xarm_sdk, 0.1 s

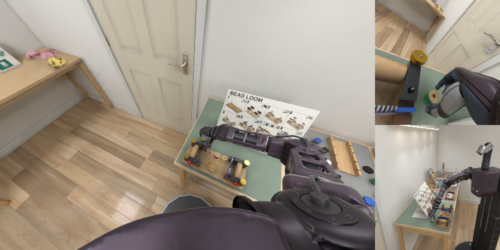R 471 -160 34, -1 0 -100, 89 46 0, 23, tips 12 15 105, 13 64 106, 5 37 62, -9 34 56, -18 33 50. Base. Head -8 55. Camera 122 -13 698, 57 -8 -82, -14 -99 0
arm.set_servo_cartesian([470.6, -160.0, 34.4, -179.7, -0.2, 117.4])
arm.set_gripper_position(245)
arm.move_thumb(12.1, 14.5, 104.8)
arm.move_index(12.5, 64.2, 105.7)
arm.move_middle(5.3, 36.5, 62.1)
arm.move_ring(-8.5, 33.9, 55.6)
arm.move_little(-18.0, 33.1, 50.2)
base.move(0.0, 0.0, 0.0)
head.move(-8.1, 55.0)

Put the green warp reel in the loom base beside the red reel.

arm.set_servo_cartesian([470.7, -160.4, 24.2, -179.8, -0.1, 117.3])
arm.set_gripper_position(246)
arm.move_thumb(12.3, 14.4, 104.8)
arm.move_index(12.4, 64.3, 105.7)
arm.move_middle(5.2, 36.5, 62.2)
arm.move_ring(-8.7, 33.8, 55.5)
arm.move_little(-17.2, 32.5, 49.6)
base.move(0.0, -0.1, 0.0)
head.move(-8.2, 54.9)
